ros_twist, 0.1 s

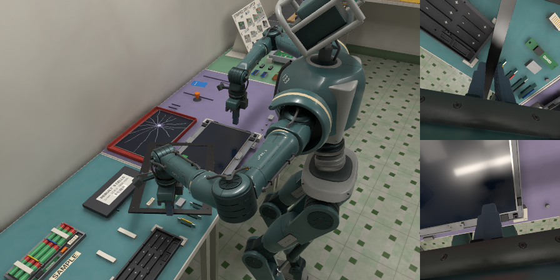R 343 -137 111, 0 0 -100, -8 -100 0, 0. L 362 396 107, 0 0 -100, 36 -93 0, 16. Base. Camera -59 1031 937, 33 -73 -60, -92 -40 -1

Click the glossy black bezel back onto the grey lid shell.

right_twist: {linear: {x: 0.086, y: -0.153, z: 0.002}, angular: {x: 0.00, y: 0.00, z: 0.00}}
right_gripper: {position: 0.000}
left_twist: {linear: {x: 0.062, y: -0.200, z: -0.058}, angular: {x: 0.00, y: -0.01, z: -0.42}}
left_gripper: {position: 0.000}
cmd_vel: {linear: {x: 0.000, y: 0.000}, angular: {z: 0.00}}
